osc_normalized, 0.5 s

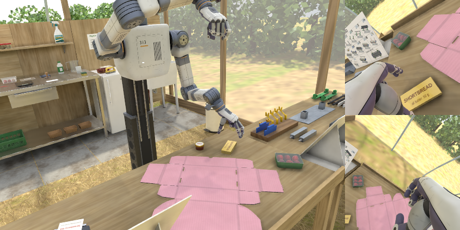R 511 100 573, 0 0 -100, 100 0 0, 24, tips 16 20 106, 16 75 107, 6 43 74, -10 40 66, -22 39 60. L 472 228 88, 0 0 -100, -90 -43 0, 96, tips 15 12 123, 23 -106 124, 6 -106 125, -10 -40 66, -21 -39 60. Base. Camera 1261 -674 669, -77 53 -36, 59 81 -7

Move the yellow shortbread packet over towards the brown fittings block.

[0.000, 0.000, 0.000, 0.000, 0.000, 0.000, 0.50, 0.000, 0.000, 0.000, 0.000, 0.000, 0.000, 0.000, 0.000, 0.000, 0.000, 0.000, 0.000, 0.000, 0.000, 0.000, 0.004, -0.015, -0.182, 0.000, 0.000, 0.000, -0.71, 0.000, -0.073, 0.006, 0.001, 0.088, 0.006, 0.000, 0.075, 0.000, 0.000, 0.000, 0.000, 0.000, 0.000, 0.000, 0.000, 0.000, 0.000]
